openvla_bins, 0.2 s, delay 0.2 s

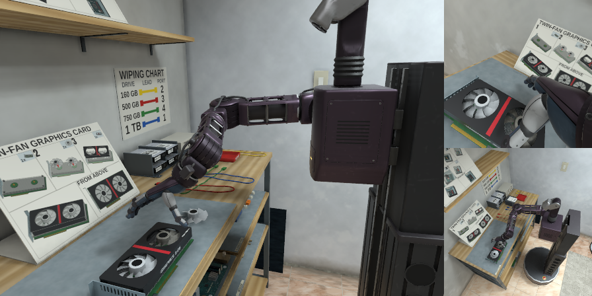R -151 175 661, -9 99 -5, -96 -8 28, 81, tips 13 -31 89, 18 110 90, 3 110 91, -11 111 87, -26 105 69. Base. Camera 442, -3 -96 -27

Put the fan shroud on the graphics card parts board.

127 128 128 128 128 128 255 128 128 128 128 128 128 128 128 128 128 128 128 128 128 128 128 128 128
